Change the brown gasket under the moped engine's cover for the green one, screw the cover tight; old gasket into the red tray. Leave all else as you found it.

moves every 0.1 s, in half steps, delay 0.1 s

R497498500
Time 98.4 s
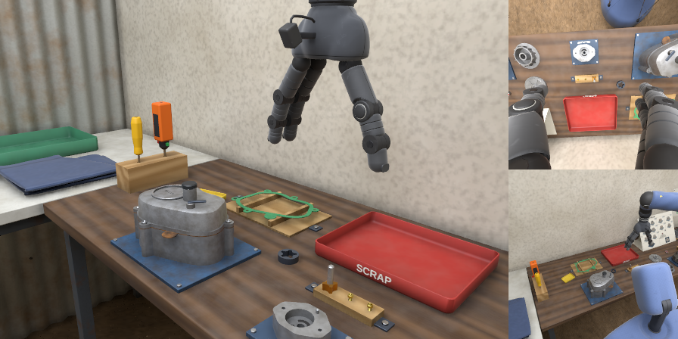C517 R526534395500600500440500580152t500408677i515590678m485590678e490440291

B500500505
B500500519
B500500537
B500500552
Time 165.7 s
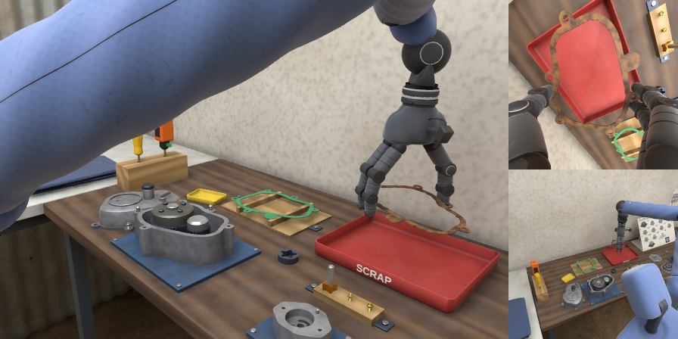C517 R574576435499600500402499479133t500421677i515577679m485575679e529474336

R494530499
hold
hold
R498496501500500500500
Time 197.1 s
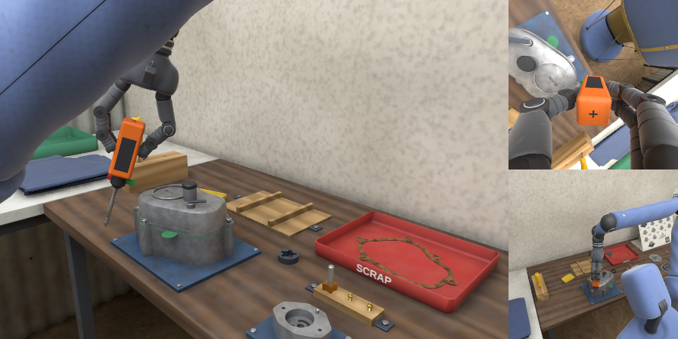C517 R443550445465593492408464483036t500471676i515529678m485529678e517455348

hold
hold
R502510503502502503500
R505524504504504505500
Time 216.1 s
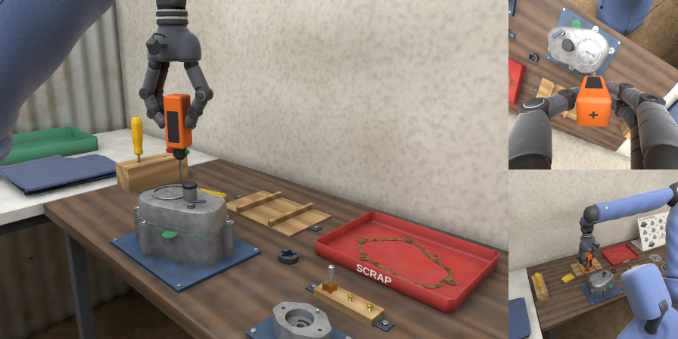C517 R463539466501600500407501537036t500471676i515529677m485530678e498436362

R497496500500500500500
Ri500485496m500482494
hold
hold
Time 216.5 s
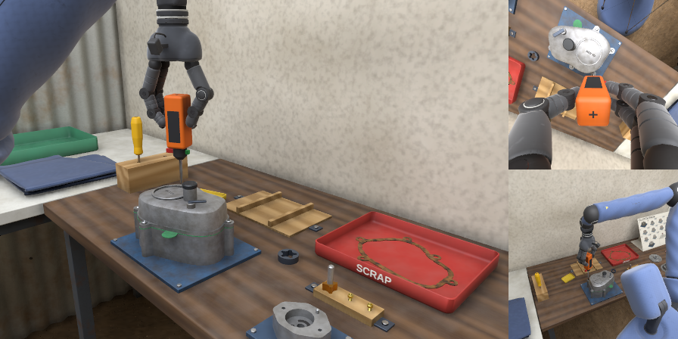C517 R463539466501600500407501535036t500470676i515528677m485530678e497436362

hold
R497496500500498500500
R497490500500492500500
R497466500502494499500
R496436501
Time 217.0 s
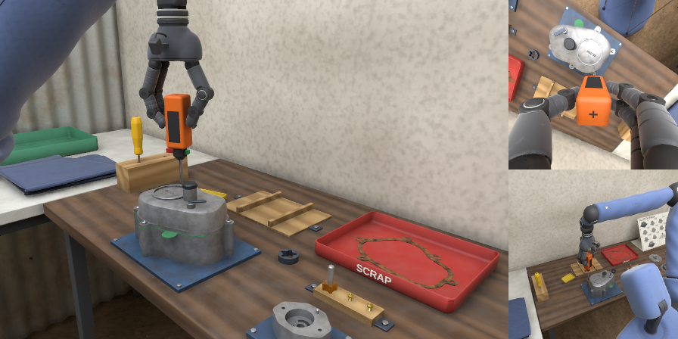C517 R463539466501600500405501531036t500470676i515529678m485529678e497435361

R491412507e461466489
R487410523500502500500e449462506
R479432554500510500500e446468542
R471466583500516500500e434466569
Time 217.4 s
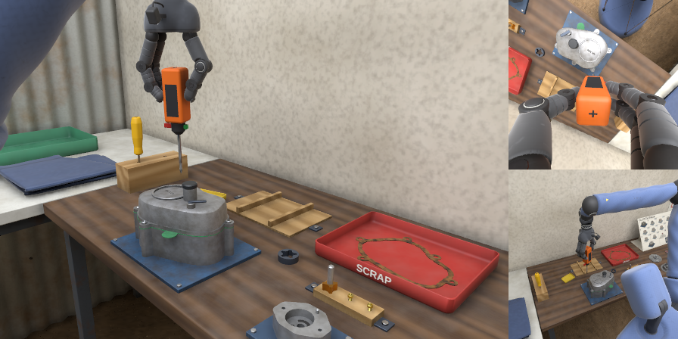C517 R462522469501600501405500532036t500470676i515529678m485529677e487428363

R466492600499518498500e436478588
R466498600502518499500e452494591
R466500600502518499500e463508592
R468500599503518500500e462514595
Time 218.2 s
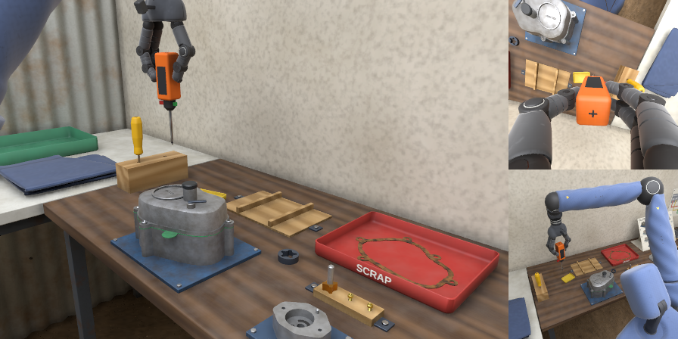C517 R450521511500600500417500556036t500470676i515529678m485529677e464429402

R465502601503518498500e432520588
R466502600503518500500e417516585
R466500600503518500500e418526587
R468508596503516498500
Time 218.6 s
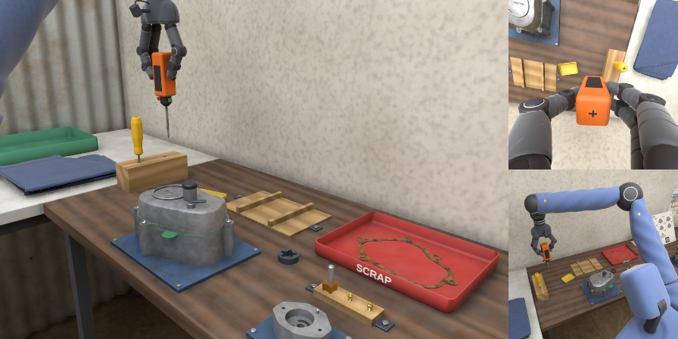C517 R443522532501600500425501566036t500470676i515529678m485529677e447433420

R473534582503514498500
R478560563503510500500
R490568536503506500500
R497558512
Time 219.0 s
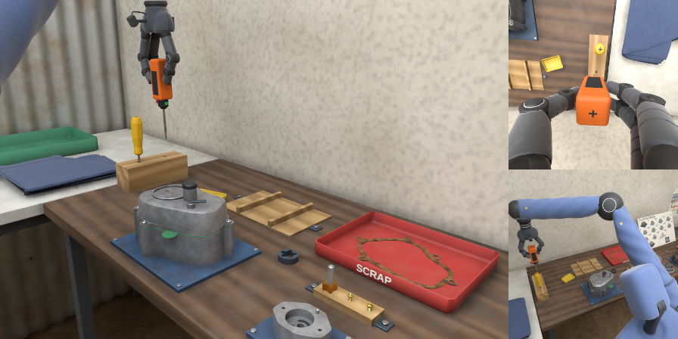C517 R438531549501600500431501573036t500470676i515529678m485529677e443443434

R498530497
hold
R498496497
hold
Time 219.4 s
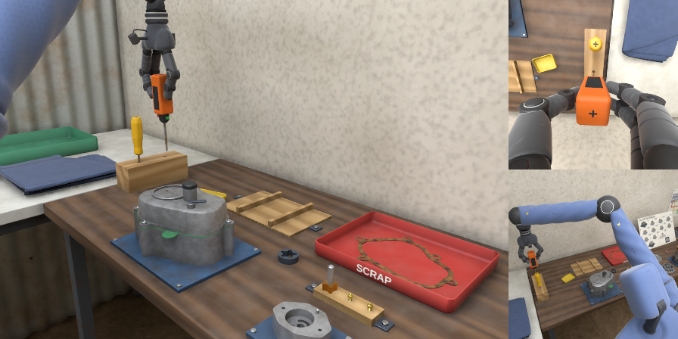C517 R438537549501600501432500573036t500470676i515529678m485529677e446445434

hold
hold
hold
R499496498
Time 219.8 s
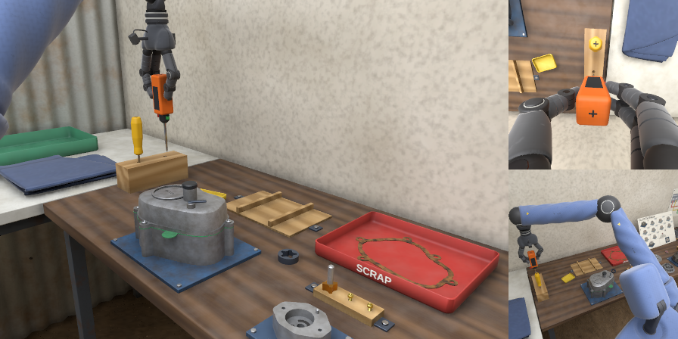C517 R438537549501600501432500573036t500470676i515529678m485529677e447445434

hold
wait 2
R493504498497500500500
R490512497496498501500
R490522497
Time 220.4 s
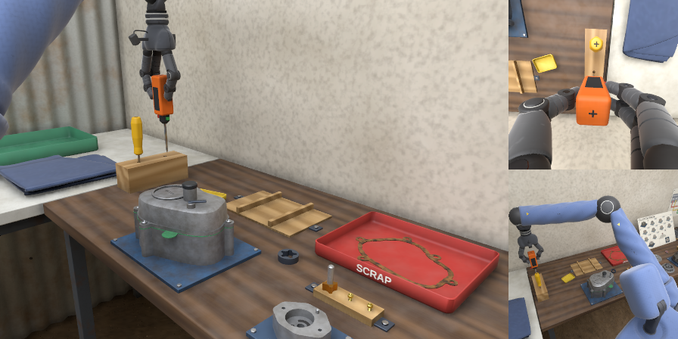C517 R438539549501600500431501573036t500470676i515529678m485529677e446446435

R496528498e510514510
R498542497e519520511
R499554498e527528515
R497558500e531532517
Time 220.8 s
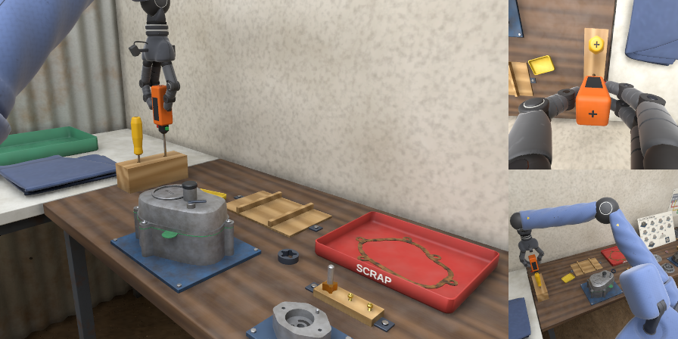C517 R437548549501600499431501572036t500470676i515529678m485529677e450449437

R499554498t500515496i500488497m500487497e525530516
R498530497t500505499i500496499m500496499e513520510
R496506498t500499500i500501500m500501500e505510506
R496494498t500498500i500502500m500502500e499504506
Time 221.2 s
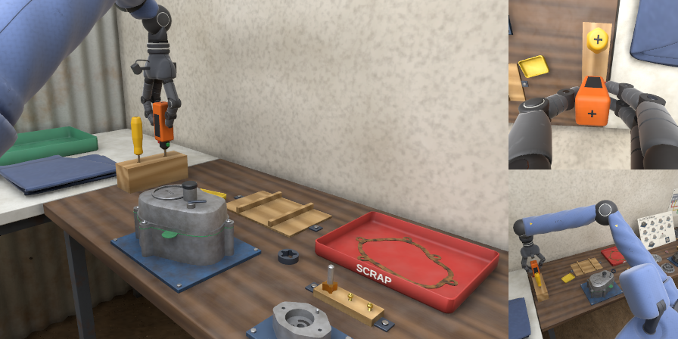C517 R437556549501600499431501572039t500469676i515530678m485530678e454452438

Rt500497500i500503500m500503500
Rt500497500i500504500m500504500
Rt500492500i500508500m500508500
hold
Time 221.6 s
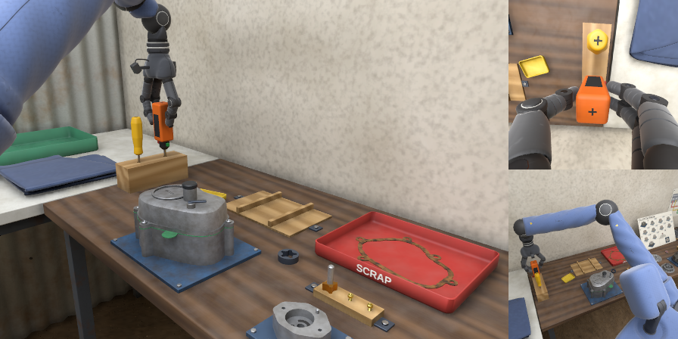C517 R437556549501600499431501572048t500464677i515534678m485535678e454452438

hold
hold
Ri500501500
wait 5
R496498501
hold
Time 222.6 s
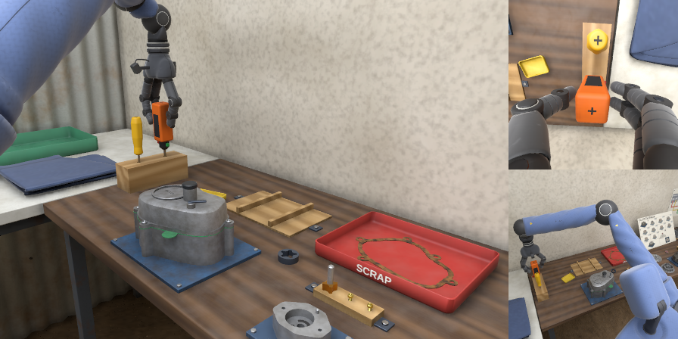C517 R437556549501600499431501572057t500459676i515539678m485539678e454452438

hold
hold
R498474497t500491500i500509500m500508500
R496448498t500489500i500511500m500511500
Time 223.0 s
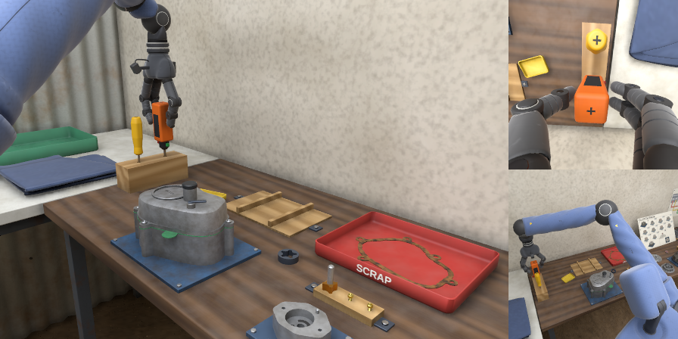C517 R437554549501600499431501572061t500458677i515541678m485541678e453452438

R496424498
R497414500t500495500i500505500
R497408500e444468493
R497412500e438470495
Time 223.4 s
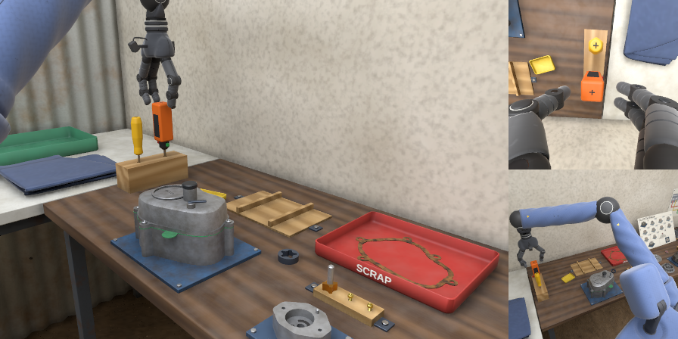C517 R437537549501600500431501572079t500448677i515550678m485550678e445445435

R497426500
R497444500
R497468500
hold
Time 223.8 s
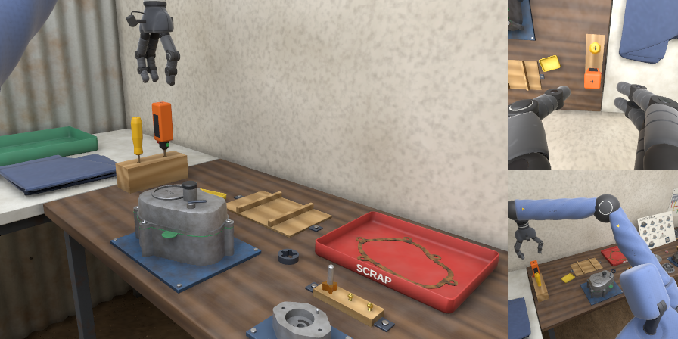C517 R437525549501600500431501572079t500448677i515550678m485550678e437440434

hold
hold
hold
hold
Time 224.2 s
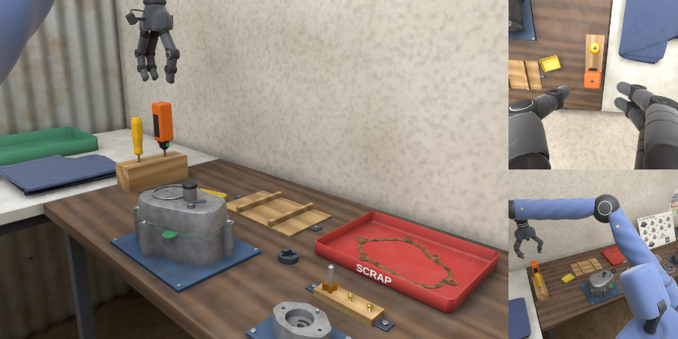C517 R437525549501600499431501572079t500448677i515550678m485550678e437441434

hold
hold
hold
hold
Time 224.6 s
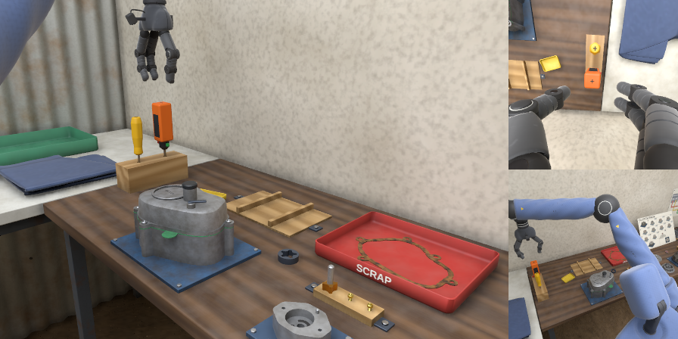C517 R437525549501600499431501572079t500448677i515550678m485550678e437440434

hold
hold
hold
hold
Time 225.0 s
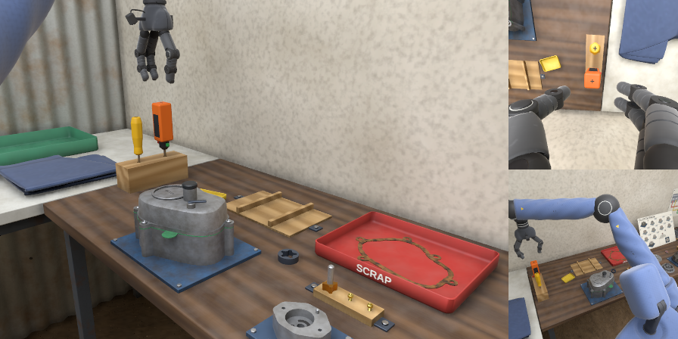C517 R437525549501600499431501572079t500448677i515550678m485550678e437441434

done
